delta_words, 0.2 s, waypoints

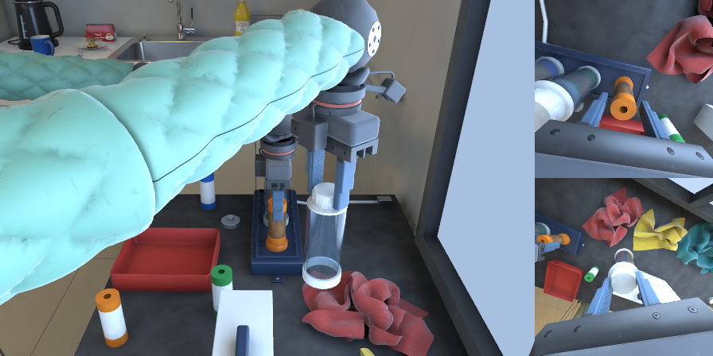R 83 313 529, 0 100 0, 60 0 -80, 41. L 22 501 788, 0 100 0, 0 0 -100, 56. Camera 1416, 0 48 88, 100 0 0

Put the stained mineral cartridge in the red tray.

R right 0 tipaway 0 close 10 L left 1 down 4
